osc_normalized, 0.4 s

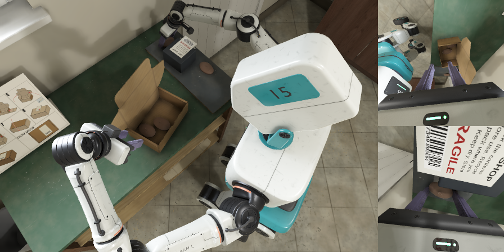R 715 -370 28, 36 -5 -93, 13 99 0, 78. L 430 219 334, 0 -47 -88, 100 0 0, 45. Base. Camera 150 358 1052, 20 -34 -92, -86 -51 1

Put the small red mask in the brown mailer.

[-0.001, 0.000, 0.181, 0.000, 0.000, 0.000, -0.18, 0.000, 0.000, 0.000, 0.000, 0.000, 0.000, 0.29, 0.000, 0.000, 0.000]
